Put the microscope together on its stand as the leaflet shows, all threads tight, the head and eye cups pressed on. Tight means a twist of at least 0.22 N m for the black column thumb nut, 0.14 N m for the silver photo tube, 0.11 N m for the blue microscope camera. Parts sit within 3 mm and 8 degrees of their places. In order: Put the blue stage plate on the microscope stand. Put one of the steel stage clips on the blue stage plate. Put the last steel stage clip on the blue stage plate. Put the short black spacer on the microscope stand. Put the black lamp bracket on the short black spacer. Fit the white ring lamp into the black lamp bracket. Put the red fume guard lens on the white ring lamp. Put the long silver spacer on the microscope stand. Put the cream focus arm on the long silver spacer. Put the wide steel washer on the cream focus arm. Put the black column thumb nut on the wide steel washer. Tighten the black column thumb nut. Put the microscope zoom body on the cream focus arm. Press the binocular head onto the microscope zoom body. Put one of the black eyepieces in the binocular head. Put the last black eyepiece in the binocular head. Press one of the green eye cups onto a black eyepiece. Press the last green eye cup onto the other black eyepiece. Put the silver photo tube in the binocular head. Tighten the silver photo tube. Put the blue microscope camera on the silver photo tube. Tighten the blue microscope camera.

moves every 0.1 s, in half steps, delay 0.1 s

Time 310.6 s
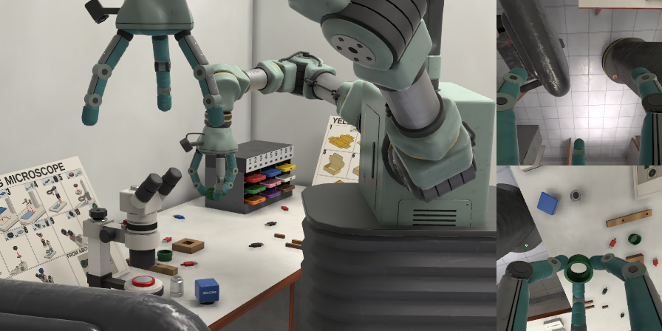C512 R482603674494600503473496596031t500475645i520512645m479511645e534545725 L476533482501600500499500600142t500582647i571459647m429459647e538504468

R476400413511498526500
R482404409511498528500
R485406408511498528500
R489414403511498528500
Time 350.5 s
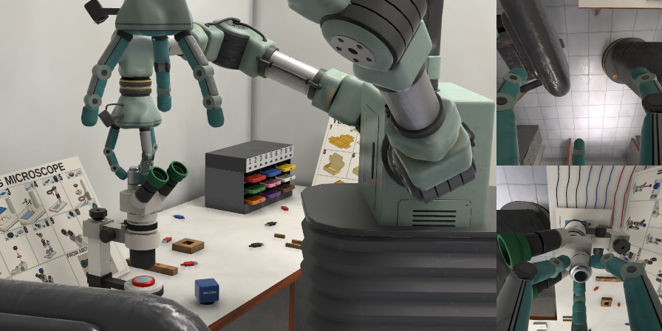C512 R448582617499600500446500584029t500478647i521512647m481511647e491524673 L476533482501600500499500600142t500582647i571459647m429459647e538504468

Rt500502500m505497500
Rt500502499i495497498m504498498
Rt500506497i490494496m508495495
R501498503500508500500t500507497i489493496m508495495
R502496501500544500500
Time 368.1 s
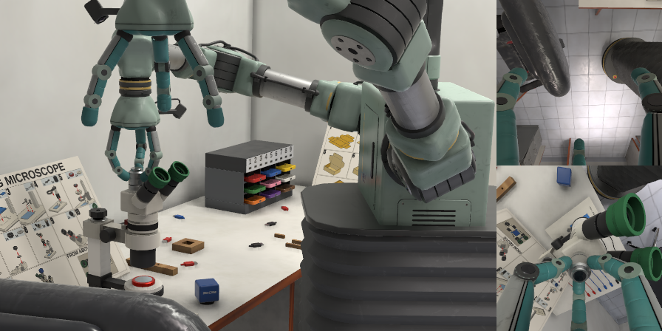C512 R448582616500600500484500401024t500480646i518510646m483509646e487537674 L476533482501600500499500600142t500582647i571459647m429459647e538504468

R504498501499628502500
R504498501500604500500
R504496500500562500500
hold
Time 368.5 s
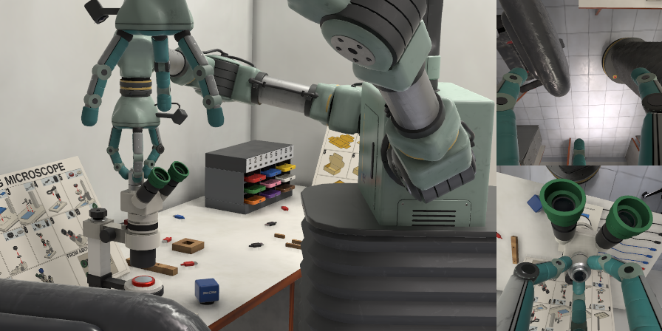C512 R448583617499600500423500436024t500480646i518510646m483509646e486542674 L476533482501600500499500600142t500582647i571459647m429459647e538504468

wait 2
Rt500507497i490496496m510495496
R504498501t500503499i497499499m503498499
Rt500499500i501500500m499500500
Rt500498500i502501500m498501500
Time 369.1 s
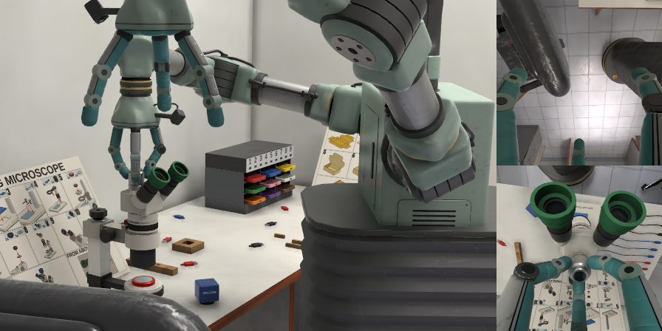C512 R448582616499600500420499440025t500480646i518511646m482510647e486543673 L476533482501600500499500600142t500582647i571459647m429459647e538504468

R502500501t500497500i503501500m498501500
Rt500496500i504502500m498502499
Rt500495500m497503499
hold
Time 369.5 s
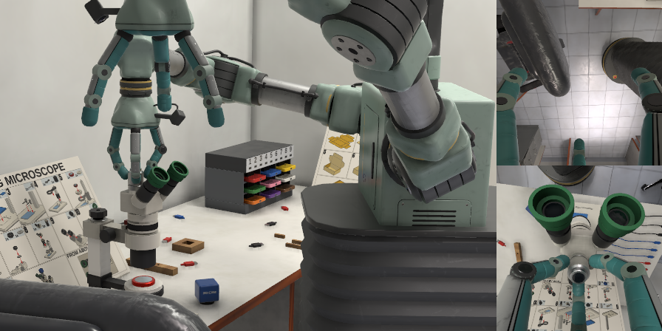C512 R448583616499600500420500440033t500476647i521512646m478511647e486543673 L476533482501600500499500600142t500582647i571459647m429459647e538504468

hold
Ri501501500
R503496503500494500500
R503496503500458500500
R504496501500416500500
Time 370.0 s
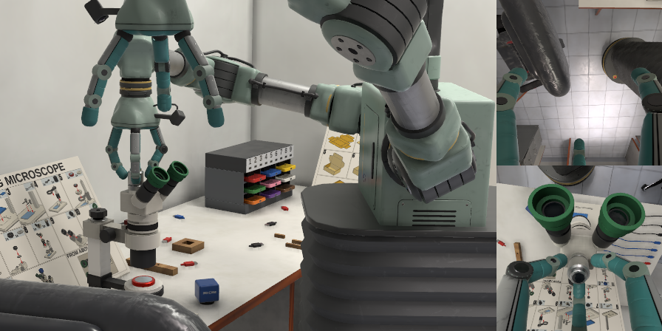C512 R448583616499600500421500439038t500473646i523513646m476514646e486543673 L476533482501600500499500600142t500582647i571459647m429459647e538504468

R504498501500386500500
R504498501500376500500
R503498503500374500500
R501498503500374500500
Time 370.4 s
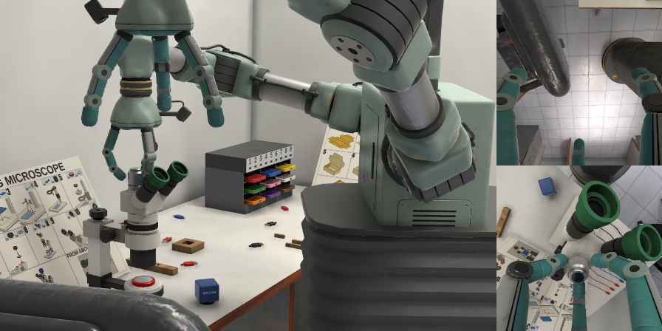C512 R449583616499600500468500405038t500473646i523514646m476514646e487539674 L476533482501600500499500600142t500582647i571459647m429459647e538504468

R501498503500374500500
R501498503500376500500
R504498501500376500500
R504498501500376500500e501488496
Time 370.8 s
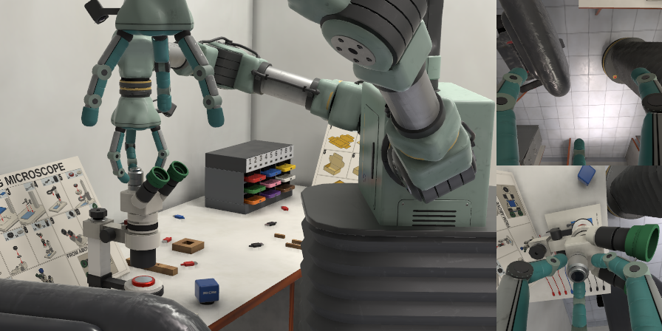C512 R448583616500600500544500410038t500473646i523514646m476514646e488535674 L476533482501600500499500600142t500582647i571459647m429459647e538504468

R504496501502374501500
R503496503502374501500
R503496503500374500500
R501498503500374500500
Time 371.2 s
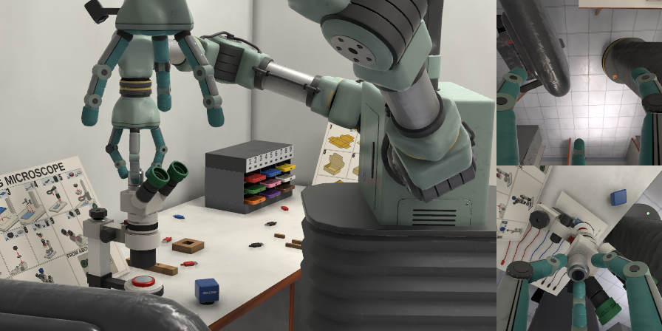C512 R449583616500600501594500467038t500473646i523514646m476514646e489532674 L476533482501600500499500600142t500582647i571459647m429459647e538504468

R501498503500376500500
R502498501500376500500
R504498501500374500500
R504498501500374500500
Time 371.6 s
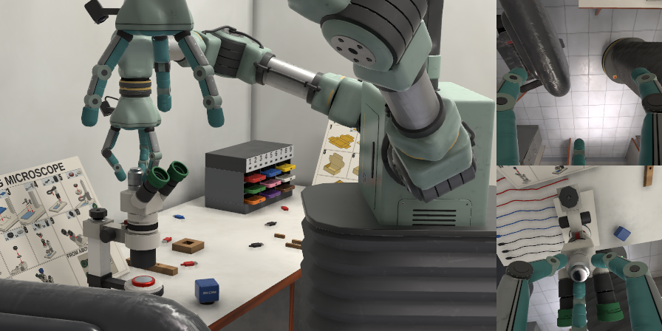C512 R448583616500600500591500542038t500473646i523514646m476514646e490528674 L476533482501600500499500600142t500582647i571459647m429459647e538504468

R504498501499374502500
R504498501500376500500
R504498501500374500500
R501496503500382500500
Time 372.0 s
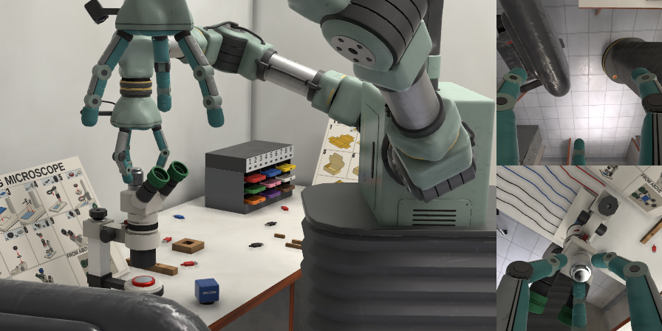C512 R449583616499600500534500594038t500473646i523514646m476514646e490526674 L476533482501600500499500600142t500582647i571459647m429459647e538504468

R501496503500418500500
R503498503500460500500
hold
Rt500504500i497498500m503498500
